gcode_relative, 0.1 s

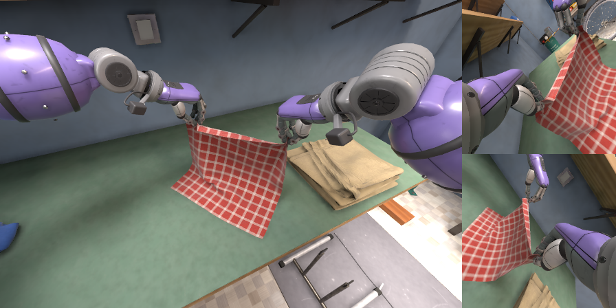R 542 -78 229, 27 -7 -96, 65 75 13, 0, tips 15 42 123, 21 55 126, 4 56 125, -13 50 122. L 605 174 218, 27 -7 -96, -61 76 -23, 0, tips 16 -44 123, 21 -58 126, 4 -59 126, -13 -52 121. Base. Head 8 42. Camera 178 11 495, 74 10 -67, 14 -99 0

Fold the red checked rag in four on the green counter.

T1 G91 G1 X8.6 Y-2.3 Z-7.6 A-0.1 B-0.3 C-0.2 S0.0
T2 G91 G1 X8.7 Y-2.2 Z-8.5 A-0.1 B-0.4 C0.0 S0.0
